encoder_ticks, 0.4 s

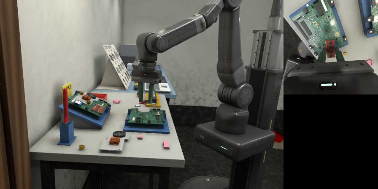R joints 4 25 89 0 66 -39, 500 -97 76, 0 0 -100, 58 -82 0, 29. Torso joints 301. Camera 988 629 309, -53 -82 -24, -85 53 4
2093,2334,3062,2046,2797,1604,29,301

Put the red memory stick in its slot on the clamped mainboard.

1960,2337,3061,2049,2790,1525,24,301
